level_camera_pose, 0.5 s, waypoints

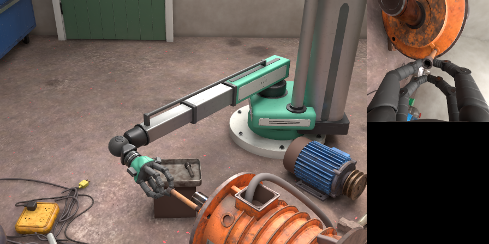R -65 897 1079, 67 22 -70, 30 -95 -2, 16, tips 18 -16 147, 18 15 144, -18 3 143, -18 -6 143. Camera 1184, 0 51 86, 100 1 0
R484724520567522430530405498016t500500500i500500500m500500500r500500500

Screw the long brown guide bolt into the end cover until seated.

R484729521565530430456441433001t501526487i500471487m500476483r500525484
